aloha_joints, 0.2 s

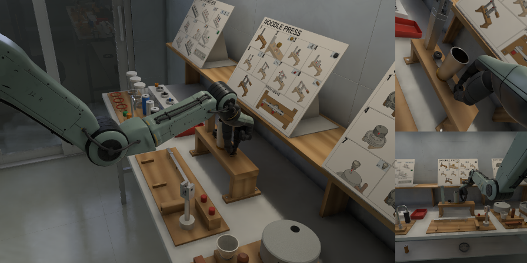R joints -9 31 74 14 -70 -23, 751 177 146, 1 0 -100, 85 53 1, 11, tips 19 35 149, 21 76 151, 8 53 84, -14 50 75. Torso joints 745. Camera 280 -692 746, 32 81 -49, 94 -35 2
[-0.163, 0.547, 1.283, 0.250, -1.225, -0.404, 0.09, 0.019, 0.035, 0.149, 0.021, 0.076, 0.151, 0.008, 0.053, 0.084, -0.014, 0.050, 0.075, 0.745]

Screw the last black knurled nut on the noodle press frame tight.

[-0.164, 0.547, 1.284, 0.248, -1.227, -0.402, 0.15, 0.018, 0.031, 0.149, 0.022, 0.080, 0.151, 0.008, 0.053, 0.084, -0.014, 0.050, 0.074, 0.745]
